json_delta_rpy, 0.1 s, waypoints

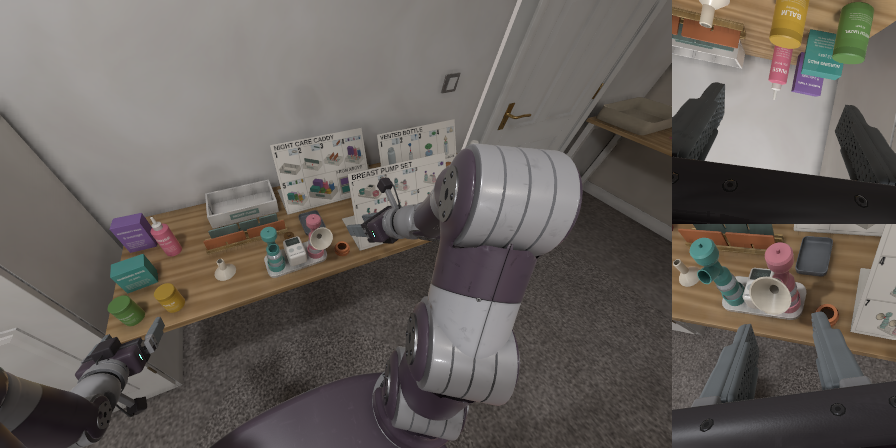R 442 -271 319, 73 26 -63, 34 -94 1, 46. L 416 305 210, 87 -1 -50, -1 100 -3, 94. Base. Camera 15 -27 815, 65 -27 -71, -38 -93 0

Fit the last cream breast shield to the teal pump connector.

{"right": {"position": {"x": 0.6, "y": -0.2, "z": -0.3}, "rotation": {"roll": 0.4, "pitch": 0.2, "yaw": -0.3}}, "left": {"position": {"x": 0.2, "y": -0.4, "z": 0.1}, "rotation": {"roll": 0.1, "pitch": 0.1, "yaw": 0.3}}, "base": {"forward": -2.2, "left": 15.0, "turn_left": 0.0}}
